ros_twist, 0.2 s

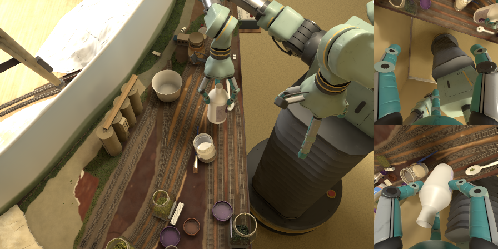R 344 -293 1122, 27 26 -93, -94 29 -19, 59, tips 0 -36 146, 32 18 146, -34 20 146. L 365 -5 1358, 0 0 -100, 0 -100 0, 142, tips 0 82 147, 71 -41 147, -71 -41 147. Camera 801 89 2031, -31 -37 -88, -73 69 -3

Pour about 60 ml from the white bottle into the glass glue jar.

right_twist: {linear: {x: 0.007, y: 0.013, z: 0.003}, angular: {x: -0.08, y: 0.05, z: -0.17}}
right_gripper: {position: 0.044}
right_thumb: {thumb_x: 0.000, thumb_y: 0.000, thumb_z: 0.000}
right_index: {index_x: 0.000, index_y: 0.000, index_z: 0.000}
right_middle: {middle_x: 0.000, middle_y: 0.000, middle_z: 0.000}
left_twist: {linear: {x: 0.000, y: 0.000, z: 0.000}, angular: {x: 0.00, y: 0.00, z: 0.00}}
left_gripper: {position: 0.142}
left_thumb: {thumb_x: 0.000, thumb_y: 0.000, thumb_z: 0.000}
left_index: {index_x: 0.000, index_y: 0.000, index_z: 0.000}
left_middle: {middle_x: 0.000, middle_y: 0.000, middle_z: 0.000}
